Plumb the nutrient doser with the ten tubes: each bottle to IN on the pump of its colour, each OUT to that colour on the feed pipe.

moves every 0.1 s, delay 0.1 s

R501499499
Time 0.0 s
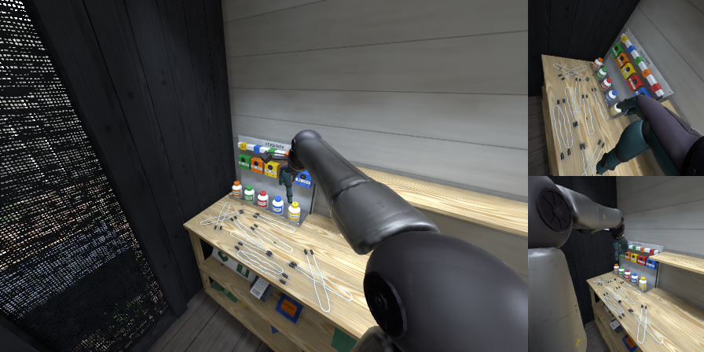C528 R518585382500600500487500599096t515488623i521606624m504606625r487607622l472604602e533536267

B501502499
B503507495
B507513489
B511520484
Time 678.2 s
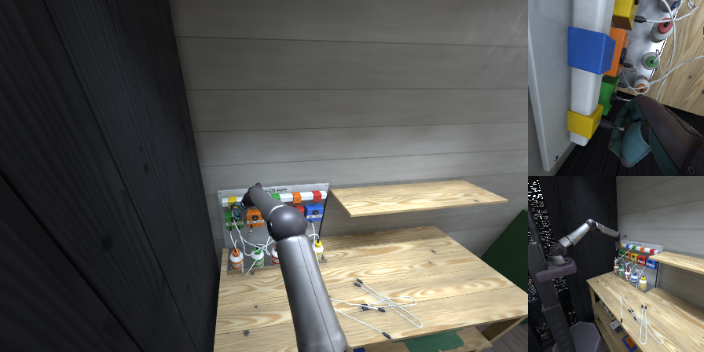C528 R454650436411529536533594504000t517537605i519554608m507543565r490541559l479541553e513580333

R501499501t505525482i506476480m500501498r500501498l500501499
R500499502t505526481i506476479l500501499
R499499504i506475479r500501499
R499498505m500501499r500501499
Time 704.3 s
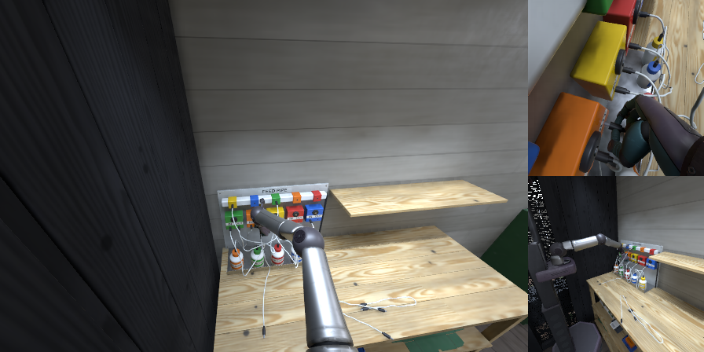C528 R491694444452576543586550508001t517535606i518557608m506545563r490543556l478542551e533611346

R501496502499503500500
R501496503499503500500
R501497503498503500500
R500498504498503500500
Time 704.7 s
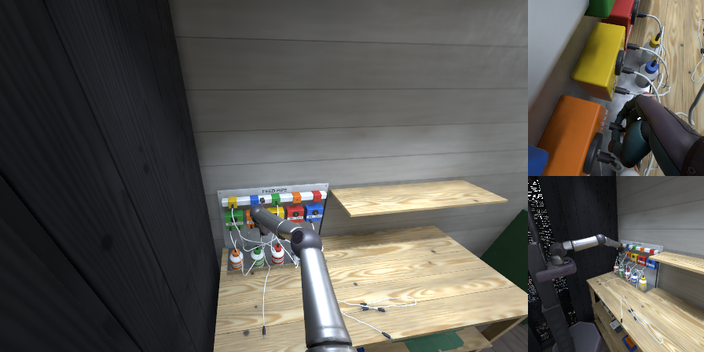C528 R491693445453577543586550504001t516535606i518557608m506545563r490543556l478542551e532612346

R500498504499503499500
R500498504
R500498504500501500500
hold
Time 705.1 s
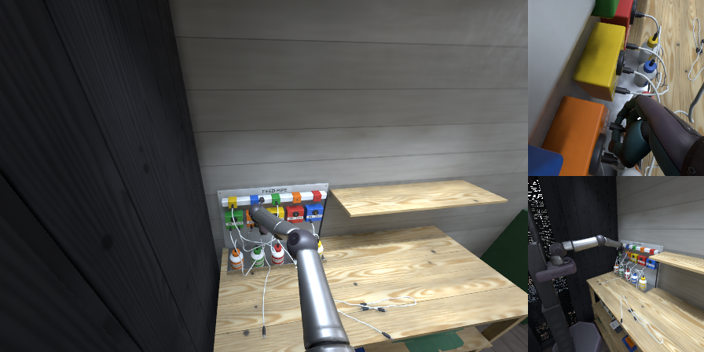C528 R490693446455578543587550501001t516535606i518557608m506545563r490543556l478542551e529614346

hold
hold
R501498503501499500500
R501498505502497500500
hold
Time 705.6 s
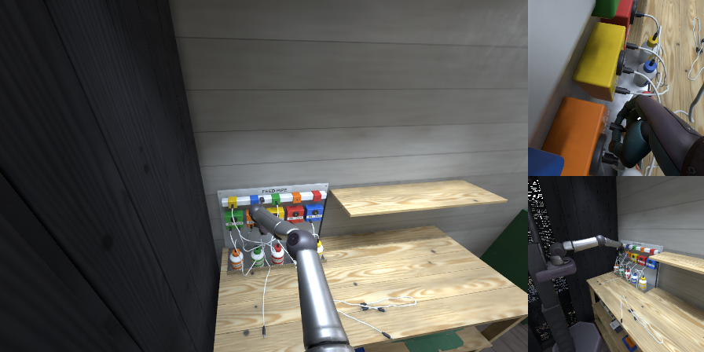C528 R490693446455578543587550501001t516535606i518557608m506545563r490543556l478542551e529615347

R501498504502497500500
R502499501504494501500
R503499498506490501500t504516491i503483490
R503499497505491501500t501506497i501494497
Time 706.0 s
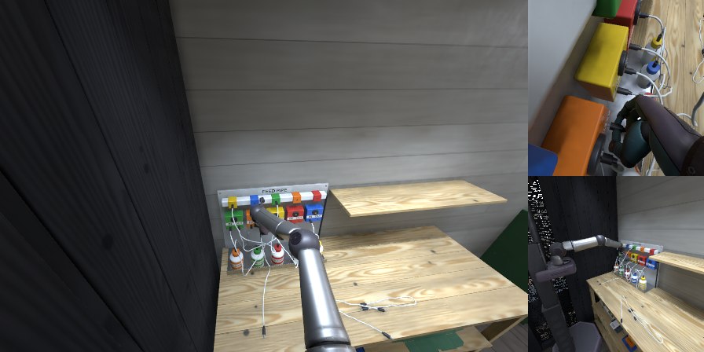C528 R491693446452577543586550507001t516535606i518557608m506545563r490543556l478542551e531614347

Rt499499500i500501500
Rt499497500i499503500
R501499499501499500500t499497501i500503500
Rt499498500
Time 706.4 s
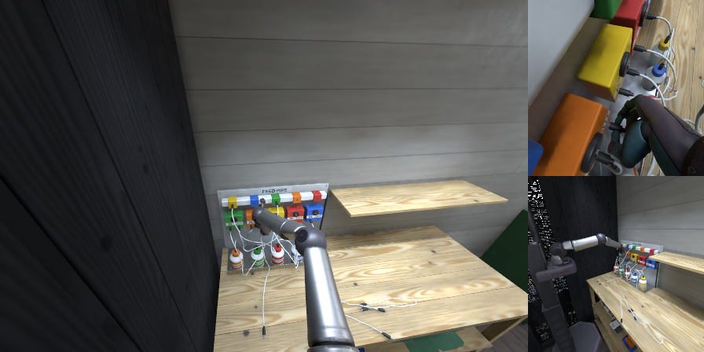C528 R491693445449575542585550514005t516533606i518560608m506545563r490543556l478542551e535611345

R502499497t499499499
R502498490499501500500
R502497484498503500500
R502497486i499501499m500500501r500500501l500500501
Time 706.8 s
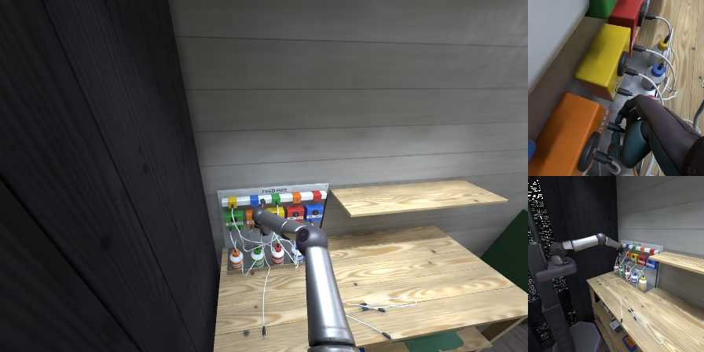C528 R491693444449575542586550514007t515531605i518561608m506545563r490543556l478542551e536610345

R502498491t501501501m500499505r500498504l501498503
Rt502501501i500501500m500498507r500499504l501497504
Rm500498508r500498507l500499503
Rm500500503l500500502
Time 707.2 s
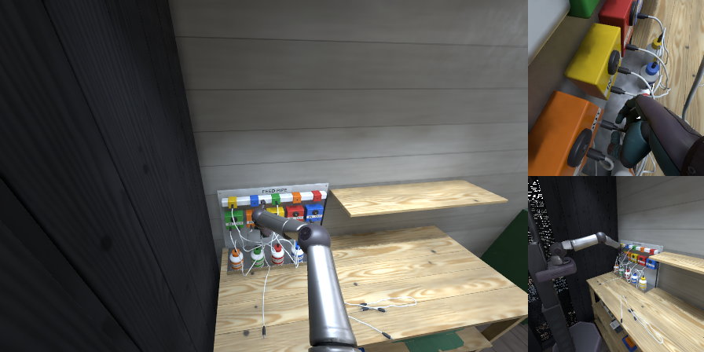C528 R492693441450576543586550511006t516532606i518562608m506544568r490541559l478540554e537607345

Rt501500500m500500502r500500504l500500502
Rm500500502r500500502
Rm500500502r500500502l500500502
Rm500500502
Rm500500502l500500502
R500498499
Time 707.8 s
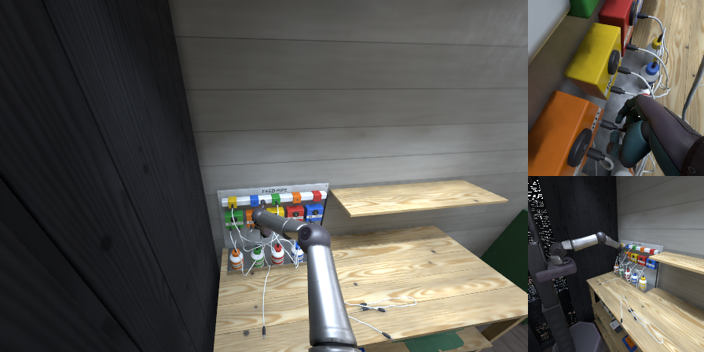C528 R492693441450576543586550511006t517532606i518562608m506543573r490540566l478540558e537607345

Rl501499502
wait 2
R500500499
hold
R499500499
hold
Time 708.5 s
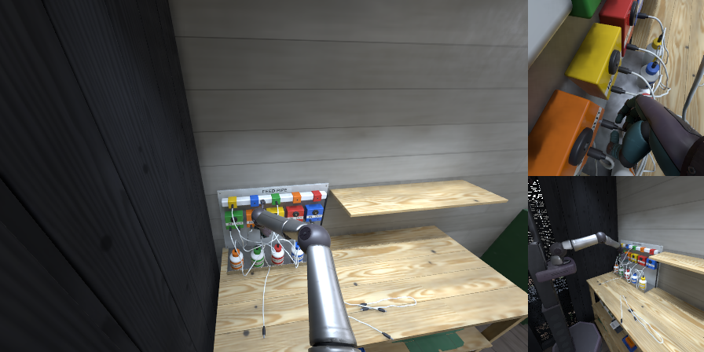C528 R491693441450575543586550511006t517532606i518562608m506543574r490540566l479539559e537607345

Rt500505500i500495500
R501499499
Ri500495500
Ri500499499
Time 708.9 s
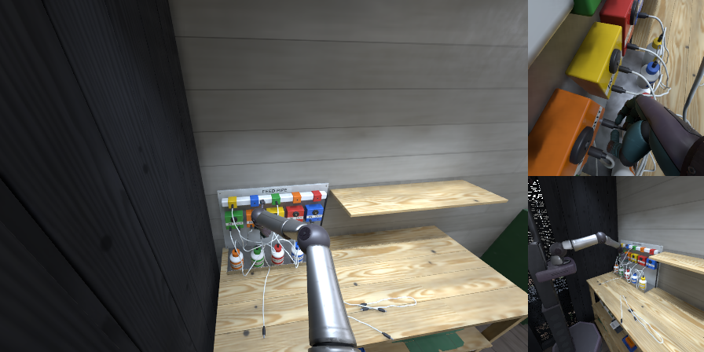C528 R491693441450576543586550511001t517535606i518559608m506543574r490540566l479539559e537607345

Rt500498500i500499499
Rt500502497i501494496m500501499r500500499l500500499
Rt501505496i502491495m500500497r500500497l501500497
Rt501508495i502490494m500500497
Rt501506496i502492496m500500497r500500497
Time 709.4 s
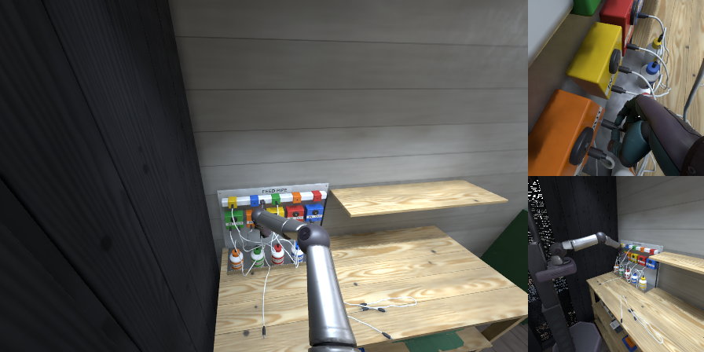C528 R491693441450576543586550511000t517535606i518557607m506543573r490540565l479539558e537607345

Rt501508496i502491496m500500497r500500497l500500497
Rm500500497
Ri501490495m500500497r500500497
Rt501511494i501488493m500500497r500500497l500501498
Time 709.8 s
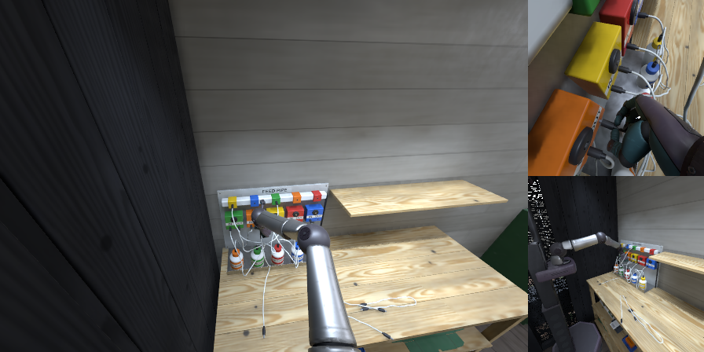C528 R491693441450576543586550511000t518535606i519557608m506543569r491540561l479539555e537607345

Rt501512494m500500497l500501498
Rt502513493i503487492m500500497r499501497
Rl500501498
Rt501510495i502489494r500501499l500501499
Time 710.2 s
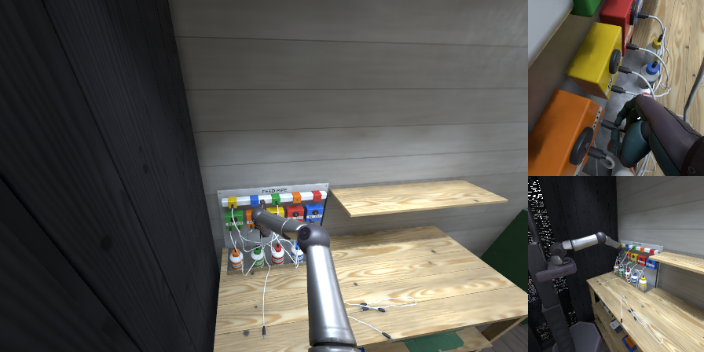C528 R491693441450575543586550511000t517535606i518557608m506543565r490540558l479540553e537607345

Rt501504498i501496498m500500501r500500501l500500501
Rt500499500i500501500r501499501
Rt500496501i500503500l500499501
Rt500495501i499504500
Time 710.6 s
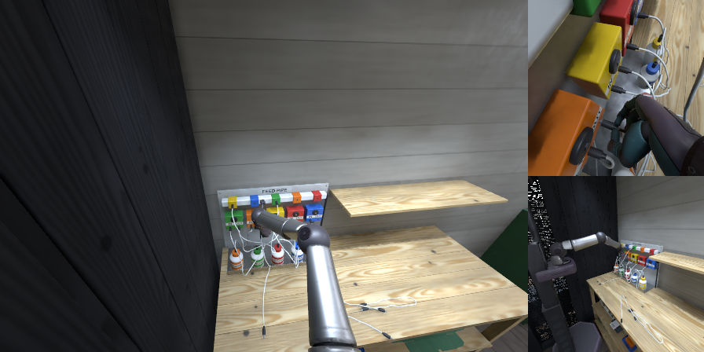C528 R491693441450575543586550511000t517535606i518557608m506543565r490541558l478540553e537607345

Rt500498500
Ri499503500m500500501r500500501l501500501
Rm500500505r499500503l501499502
Rm500500506r499499504l501498503
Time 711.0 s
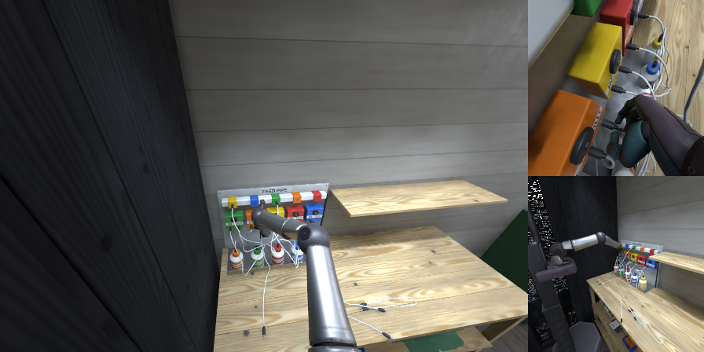C528 R491693441450575543586550511005t517532606i518561608m506543566r491540558l479540553e537607345

R502500498m500500506l500499504
R502501497i500500499m500500504r500501504l500500504
R502500497r500501504
Rm500500502
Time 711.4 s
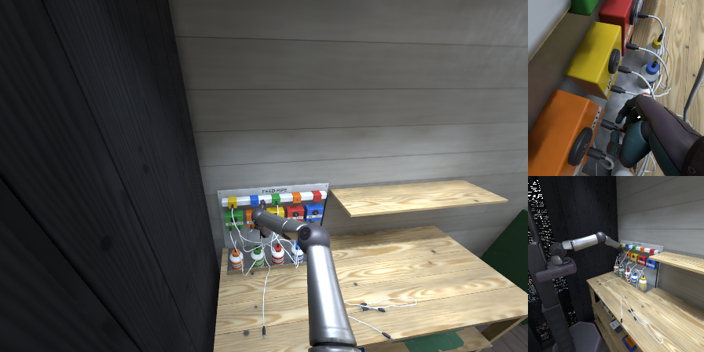C528 R491693441450576543586550511005t517532606i518562608m506543573r490540563l479539558e537607345

R501499498l500500501
Rr500500501l500500501
Rt500505500i500495500
hold
Ri501495500
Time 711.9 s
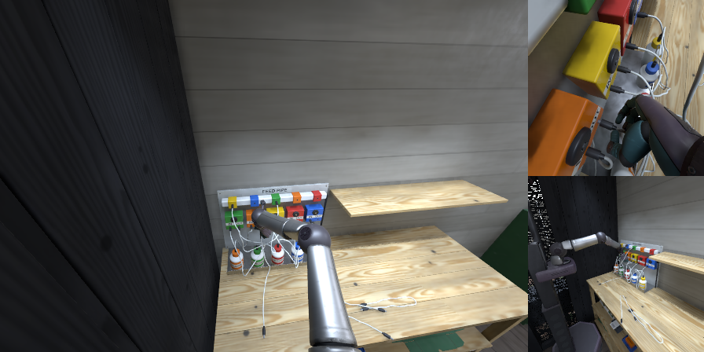C528 R491693441450576543586550511002t517534606i518560608m506543574r490540566l478539559e537607345

Ri501495500
Ri501495500
Rt500496500i500495500
Rt501504497i501494496m500501499r500500499l501500499
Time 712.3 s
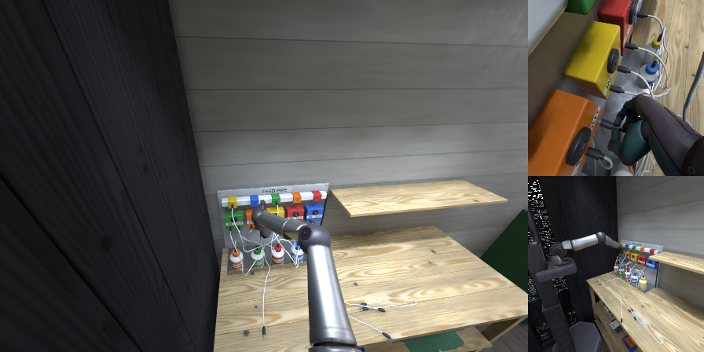C528 R491693441450576543586550511000t517536606i519555608m506543574r490540566l478539559e537607345

Rt502513493i503488492m500500497r500500497l501500497
Rt503519489i504484488
Rt502515492i503486491m500500497r500500497
Rt502516491m500500497r500500497l501501497
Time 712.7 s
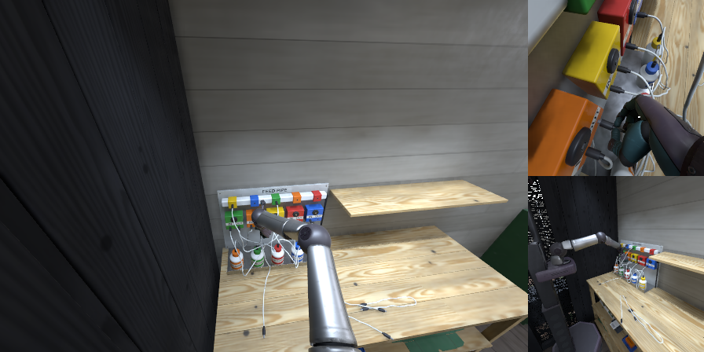C528 R491693441450576543586550511000t518537606i519554608m506543571r490540563l479539557e537607345

Ri503485490m500500497
Rt502517490i503484489m500500497r500500497
Rm500500497r500500497l500500498
Rt503518488i504482487m500500497l500500498
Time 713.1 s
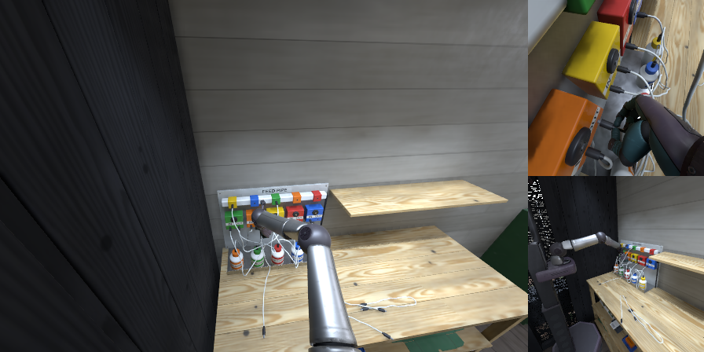C528 R491693441450576543586550511000t518537606i519554608m507543568r490540560l479540554e537607345

Rm500500497r500501497
Rt503521485i504479484m500500497l500501499
R500498501t504526480i506476479m500501498l500501499
R500498502i506475478r499501499
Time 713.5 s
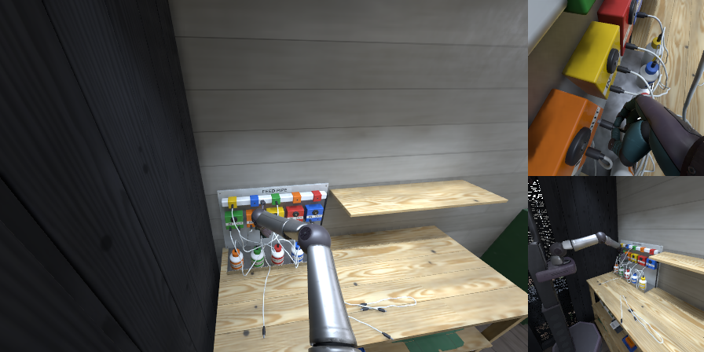C528 R491693441450576543586550511000t517537606i519554608m507543564r491541557l479540552e537607345

R500498505t505527479m500501499r499501499l500501499
R499498507m500501499
R499497509i507474477r500502499
R500497510
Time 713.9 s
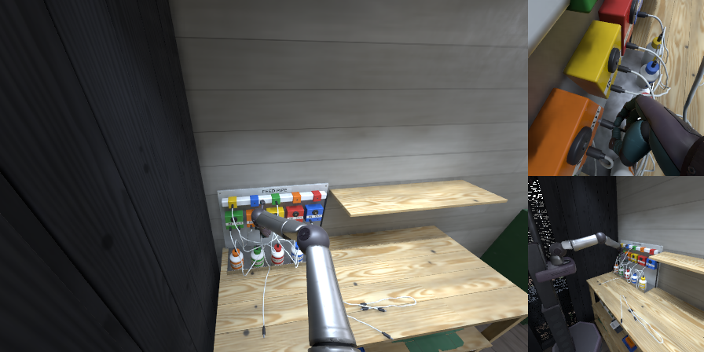C528 R491694442450576542586550511000t517538606i519554608m507545563r490542556l478541551e537608346

hold
R501496510501500501500
hold
hold
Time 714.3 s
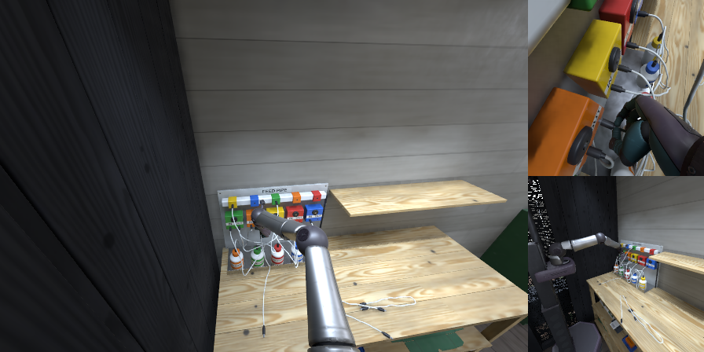C528 R491694443450576542586551511000t517539606i519555608m507545563r490543556l478541551e536609347

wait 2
R502495511
R502494512
R502494513
R502494514
R501494515
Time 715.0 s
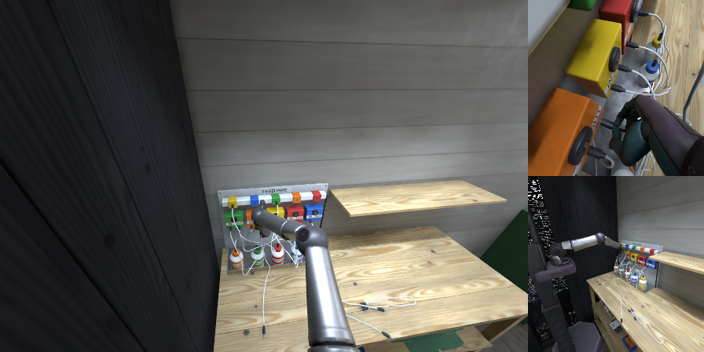C528 R491694443450576542586551511000t517539606i519555608m507545563r490543556l478541551e536609347

hold
hold
hold
R502494514
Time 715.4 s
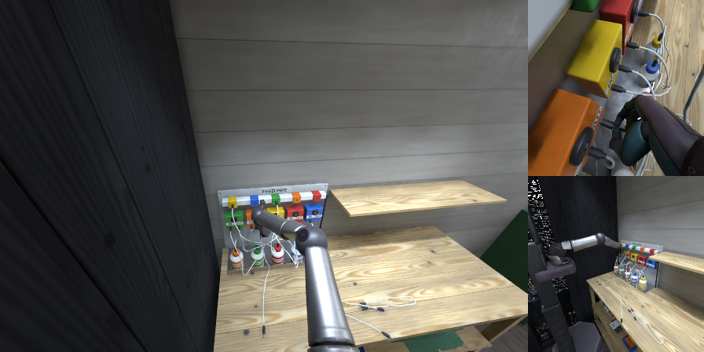C528 R491694443450576542586551511000t517539606i519555608m507545563r490543556l478541551e535610347

R502493515
R502493516
R502493516
R502495514
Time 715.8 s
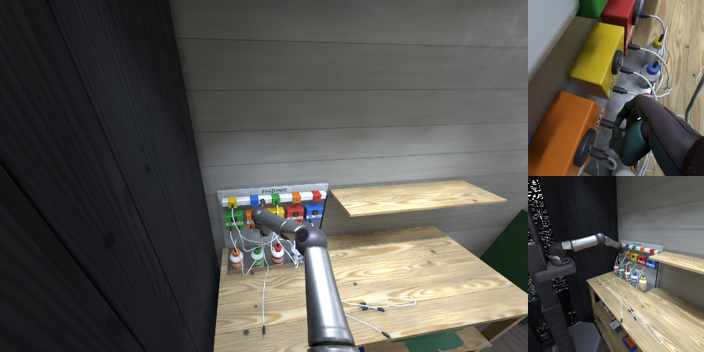C528 R491693444450576542586551511000t517539606i519555608m507545563r490543556l478541551e535610347

R501495515
hold
hold
hold
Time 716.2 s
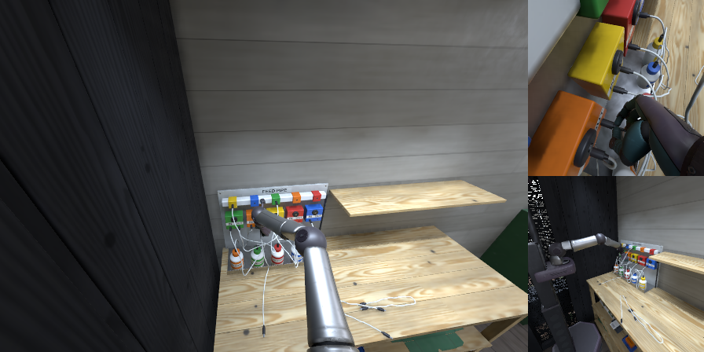C528 R491693445450576542586551511000t517539605i519555608m507545563r490543556l478541551e535611348

hold
R502497503t505525481i507473479
R503498493t504523482i506474480
R504499491t503516490i504482487m500499503r500499502l500500501
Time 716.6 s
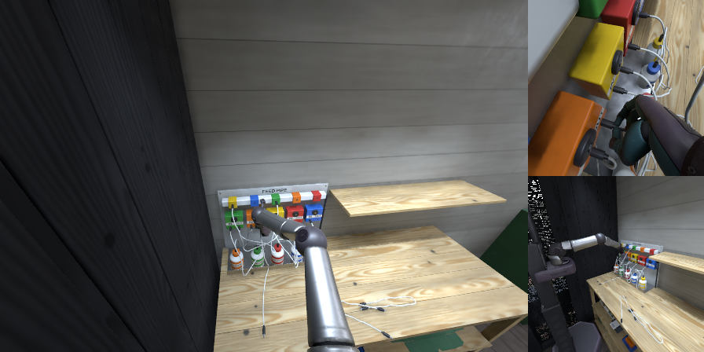C528 R491693444450575542585551511000t517539606i519555608m507545563r490543556l478541551e535610347

R503499491t501501497i501498496m500498507r500499504l501499503
Rt500490500i499510499m500499507r500497507l501498507
R502498493t500488501i498513499r500498508l500498504
Rt499487502i498513501m500500502
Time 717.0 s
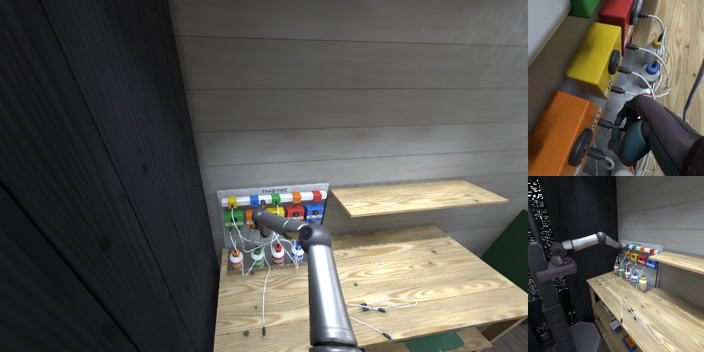C528 R491693440450575543585551511001t518535605i519559607m507543569r490541561l479540556e538607344

Rt500494501i499505501m500500505r500500502l500500502
Rt500499500r500500501l501499502
R501499499i500499500r500500501
R503495496l500500502
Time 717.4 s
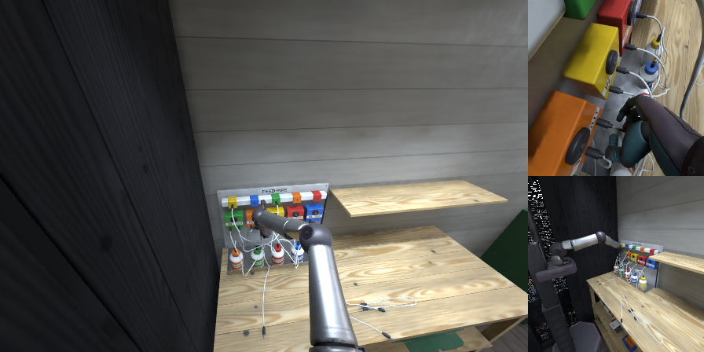C528 R492693440450575543585551511014t517527607i517567608m507543574r490540565l479539558e538606344

R507491492
R511485484
R515482475
R517480461
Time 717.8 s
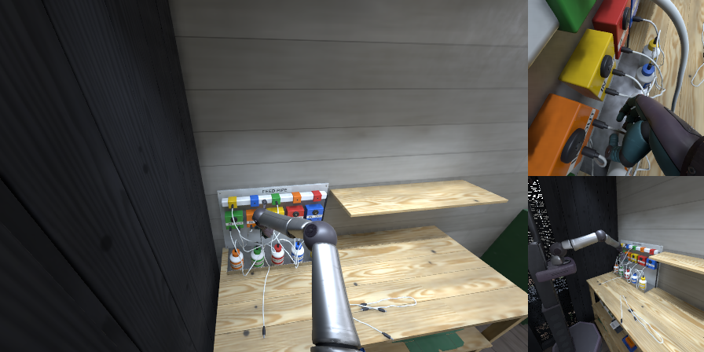C528 R494690437450575543585551511013t517527607i517567608m507544574r490540566l478539560e541603343

R518482450500499500500
R514487447501495500500
R511492449502490500500
R507498458504484501500
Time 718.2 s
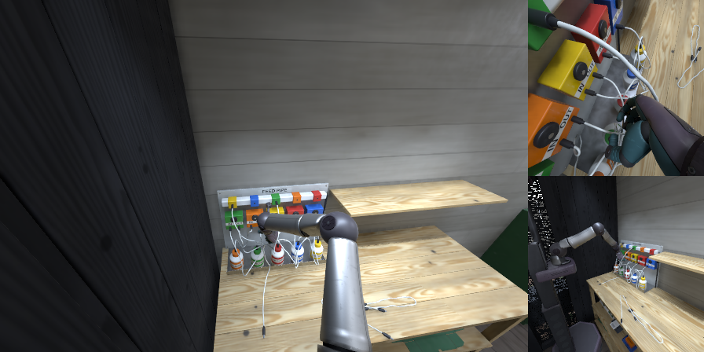C528 R498684422448575542585551515013t517527607i517567608m507544574r490540566l478539560e550589338

R505501466505480501500
R504504472505478501500
R503505474506477501500
R503506475506477501500
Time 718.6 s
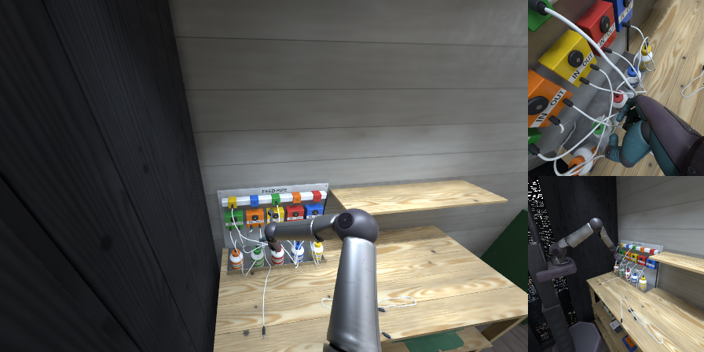C528 R500685411439572534579550536013t517527607i517567608m507544574r490540566l478539560e558581332

R502507475506477501500i500499500
R502508476506477501500
R502510476506476501500
R502510477506476501500
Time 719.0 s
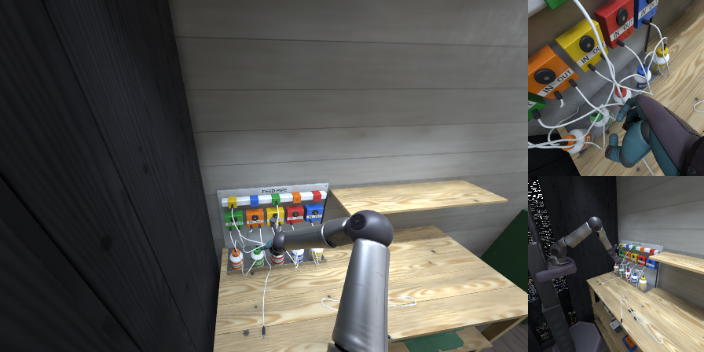C528 R500687403431570521566547559013t517527607i517566608m507544574r490540566l478539560e564580328

R501511477507476501500
R501511477507477502500
R500512478506477502500
R500513478506477501500
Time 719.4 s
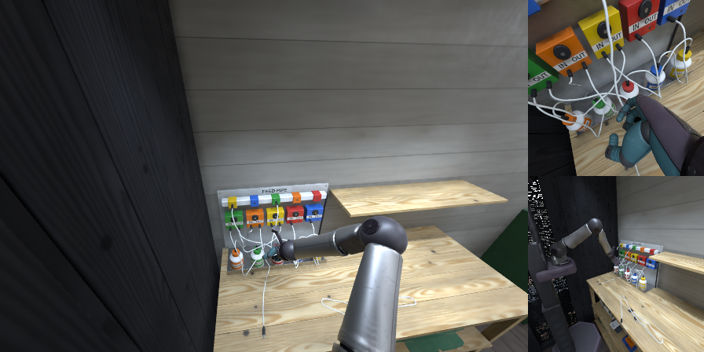C528 R500691395427568506546542578013t517527607i517566608m507544574r490540566l478539560e572583326

R500513479506477501500
R500514479507477501500
R500514479507477501500
R500514479506476501500
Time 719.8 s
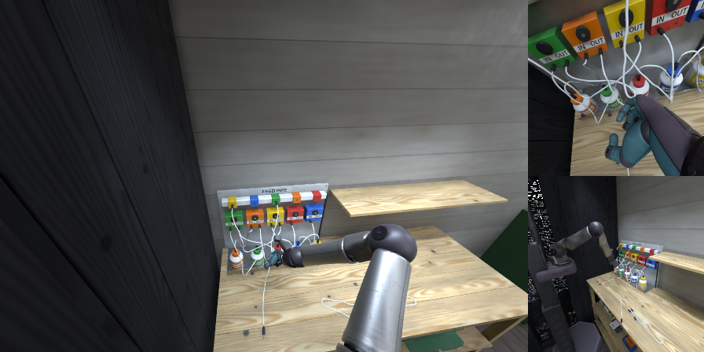C528 R500696387426567491523537590013t517527607i517566608m507544574r490540566l478539560e578588325

R499514480506476501500
R499515480506476501500
R498516480506477501500
R499516480506477501500
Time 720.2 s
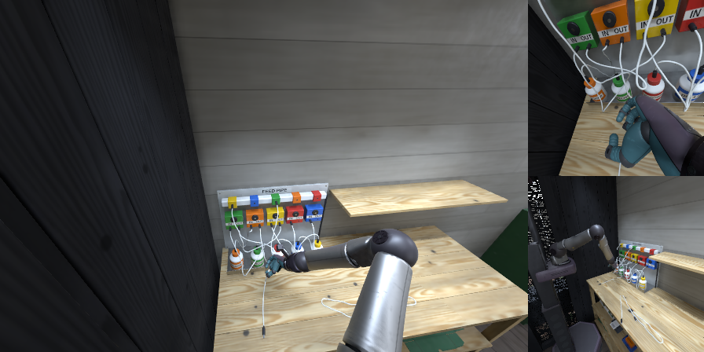C528 R500701380430567476496530595013t517527607i517566608m507544574r490540566l478539560e581593325

R499515481507477501500
R498516481507477501500
R498516481506477501500e494514509
R498517481506477501500e492514510
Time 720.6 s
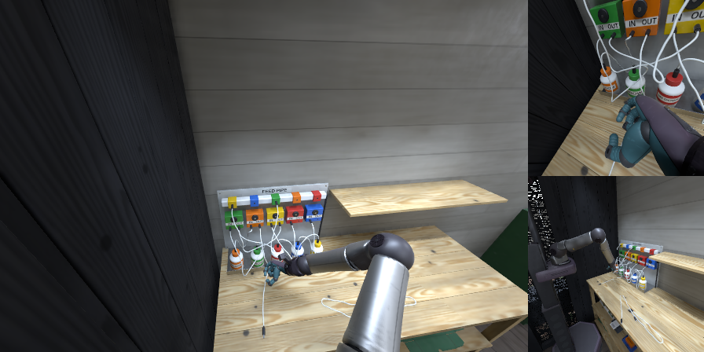C528 R499706374437569463470522593013t517527607i517566608m507544574r490540566l478539560e582598327

R497517482506476501500
R497517482506476501500
R497517482507477501500
R497518482506477501500
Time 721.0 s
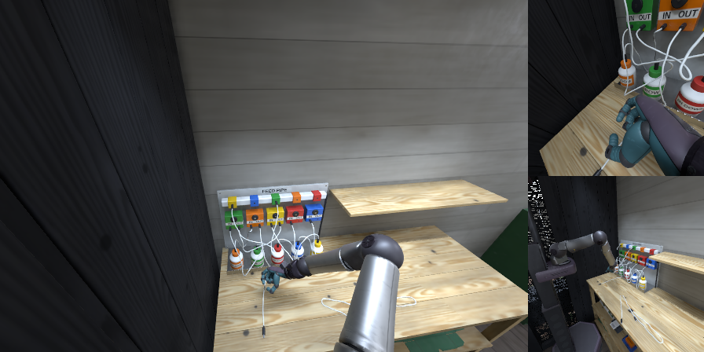C528 R499712367448571452446516582013t517527607i517566608m507544574r490540566l478539560e579603330

R497518482506477501500
R497518482506476501500
R497518483507477501500
R497519483507477501500
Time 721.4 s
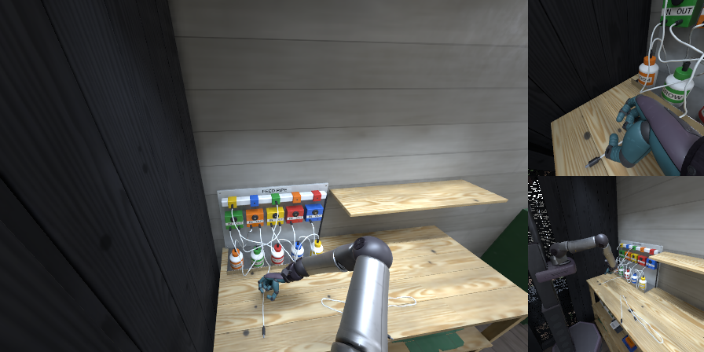C528 R498719361461574445425510566013t517527607i517566608m507544574r490540566l478539560e576608333

R497519483506477501500
R497520484506477501500
R497518485506478501500
R498513489504484501500
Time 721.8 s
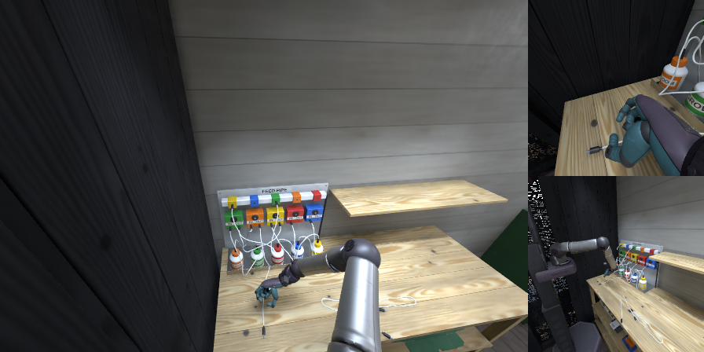C528 R498725356476578443410504544013t517527607i517566608m507544574r490540566l478539560e572614336

hold
R500502497501497500500
hold
hold
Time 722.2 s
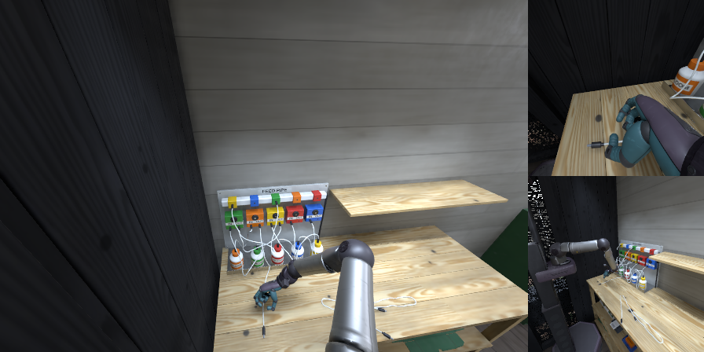C528 R498728354481580442406503534013t517527607i517566608m507544574r490540566l478539560e569617338

hold
R499506495502492500500
R498513490504485500500
R497519486506479501500
R497523486506478501500
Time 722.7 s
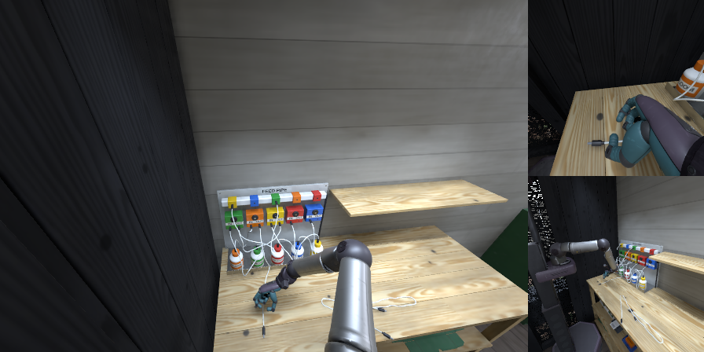C528 R498730353485581443404502527013t517527607i517566608m507544574r490540566l478539560e567618339

R497529486505480501500
R498533488505484501500
R499526491503490500500
R500514495502495500500
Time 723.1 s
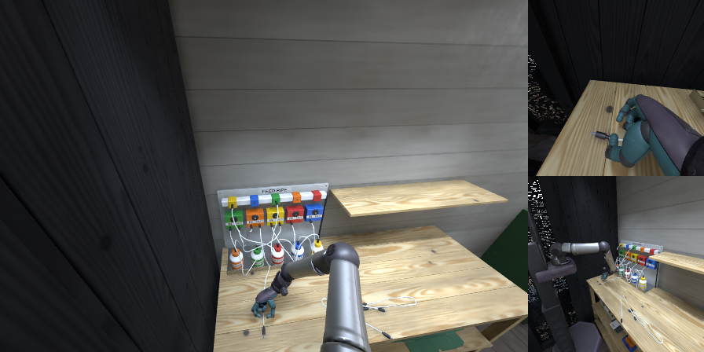C528 R497739348497584446400500505013t517527607i517566608m507544574r490540566l478539560e561625342

hold
hold
R500500499
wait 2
R500509488500499500500
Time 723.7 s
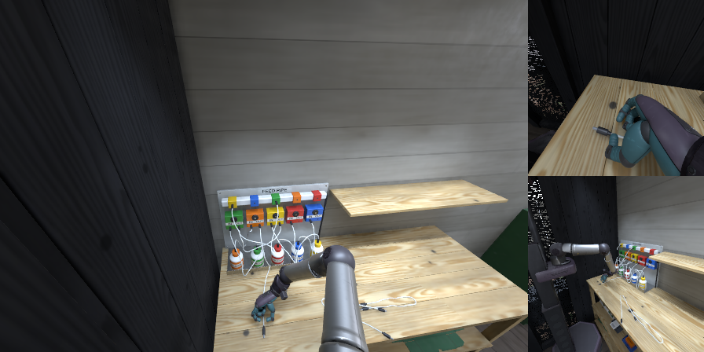C528 R497743347500585447400500500013t517527607i517566608m507544574r490540566l478539560e559628342

R501519479
R501522478
R501519485
R501512493
